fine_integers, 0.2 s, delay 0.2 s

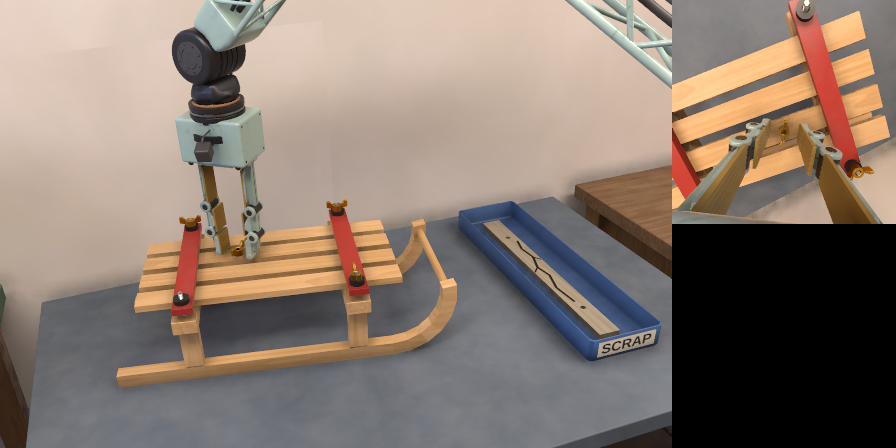R 873 296 174, 0 0 -100, 85 52 0, 48. Base. Camera -97 773 764, 72 -52 -47, -61 -79 -5
87264,29638,17371,15376,27396,-42,4777,0,0,0

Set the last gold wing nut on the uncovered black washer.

87290,29627,17217,15372,27382,-18,775,5,-4,-3
